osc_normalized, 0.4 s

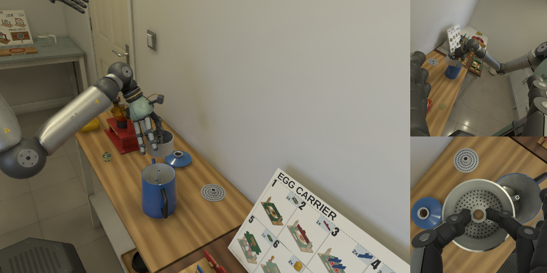R 546 -350 241, 32 -41 -85, -78 -62 1, 14, tips 0 -17 144, 23 82 143, 0 15 146, -23 86 142. L 476 224 590, 1 -99 -12, -90 -6 43, 126, tips 0 76 145, 23 -74 147, 0 -74 147, -23 -74 147. Base. Camera 129 -1066 773, 56 64 -54, 78 -62 7

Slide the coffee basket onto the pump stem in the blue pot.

[-0.193, -0.344, -0.025, -0.005, 0.000, -0.352, 1.00, 0.000, 0.000, 0.000, 0.000, -0.020, 0.011, 0.000, 0.000, 0.000, 0.000, 0.000, 0.000, 0.000, 0.000, 0.000, 0.000, 0.000, 0.000, -1.00, 0.000, 0.000, 0.000, 0.000, 0.000, 0.000, 0.000, 0.000, 0.000, 0.000, 0.000, 0.000, 0.000, 0.000, 0.000]
